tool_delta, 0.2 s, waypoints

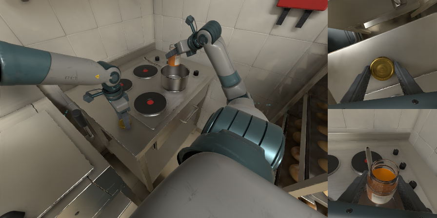R 54 307 709, -45 59 68, 83 0 55, 69. L -187 484 371, 0 100 0, -64 0 77, 60. Camera 492, 0 73 69, 100 0 0

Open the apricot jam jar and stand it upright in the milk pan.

R501500499500500500482 L500500500500500500517
